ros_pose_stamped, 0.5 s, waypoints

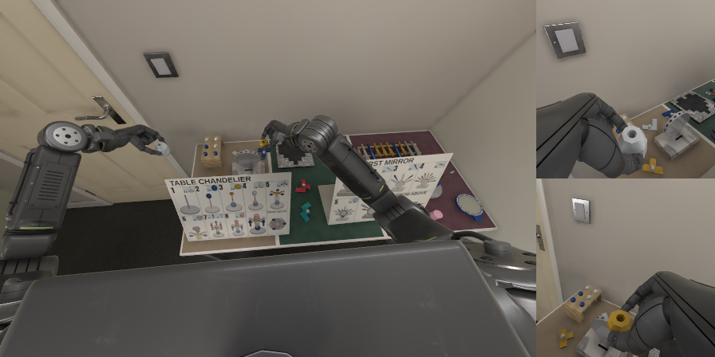R 493 -26 340, 3 56 -83, 99 9 9, 15, tips 12 19 104, 12 58 105, 6 37 55, -8 35 48, -18 35 44. L 505 302 336, -9 -56 -82, -99 16 0, 17, tips 12 -18 104, 13 -59 105, 6 -38 52, -8 -35 47, -18 -35 42. Base. Head -5 61. Camera 119 -4 781, 48 -4 -88, -9 -100 0
right_pose: {position: {x: 0.4926, y: -0.0256, z: 0.3402}, orientation: {x: -0.636, y: -0.714, z: -0.229, w: 0.183}}
right_gripper: {position: 0.0155}
right_thumb: {thumb_x: 0.0122, thumb_y: 0.0193, thumb_z: 0.1045}
right_index: {index_x: 0.0122, index_y: 0.0577, index_z: 0.1053}
right_middle: {middle_x: 0.0056, middle_y: 0.0371, middle_z: 0.0547}
right_ring: {ring_x: -0.0082, ring_y: 0.0354, ring_z: 0.0483}
right_little: {little_x: -0.0184, little_y: 0.0348, little_z: 0.0439}
left_pose: {position: {x: 0.5050, y: 0.3023, z: 0.3363}, orientation: {x: 0.618, y: -0.728, z: 0.192, w: 0.227}}
left_gripper: {position: 0.0174}
left_thumb: {thumb_x: 0.0124, thumb_y: -0.0184, thumb_z: 0.1044}
left_index: {index_x: 0.0125, index_y: -0.0589, index_z: 0.1051}
left_middle: {middle_x: 0.0055, middle_y: -0.0378, middle_z: 0.0525}
left_ring: {ring_x: -0.0082, ring_y: -0.0350, ring_z: 0.0470}
left_little: {little_x: -0.0184, little_y: -0.0349, little_z: 0.0425}
base: {forward: 0.0000, left: 0.0000, turn_left: 0.000}
head: {pan: -0.086, tilt: 1.064}

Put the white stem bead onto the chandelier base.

right_pose: {position: {x: 0.4924, y: -0.0256, z: 0.3402}, orientation: {x: -0.636, y: -0.714, z: -0.229, w: 0.183}}
right_gripper: {position: 0.0007}
right_thumb: {thumb_x: 0.0121, thumb_y: 0.0255, thumb_z: 0.1035}
right_index: {index_x: 0.0129, index_y: 0.0512, index_z: 0.1041}
right_middle: {middle_x: 0.0055, middle_y: 0.0372, middle_z: 0.0541}
right_ring: {ring_x: -0.0082, ring_y: 0.0362, ring_z: 0.0481}
right_little: {little_x: -0.0182, little_y: 0.0348, little_z: 0.0439}
left_pose: {position: {x: 0.5041, y: 0.2916, z: 0.3529}, orientation: {x: 0.611, y: -0.732, z: 0.195, w: 0.229}}
left_gripper: {position: 0.0018}
left_thumb: {thumb_x: 0.0137, thumb_y: -0.0337, thumb_z: 0.1004}
left_index: {index_x: 0.0146, index_y: -0.0440, index_z: 0.1012}
left_middle: {middle_x: 0.0055, middle_y: -0.0378, middle_z: 0.0524}
left_ring: {ring_x: -0.0091, ring_y: -0.0359, ring_z: 0.0471}
left_little: {little_x: -0.0181, little_y: -0.0349, little_z: 0.0423}
base: {forward: 0.0000, left: -0.0001, turn_left: 0.000}
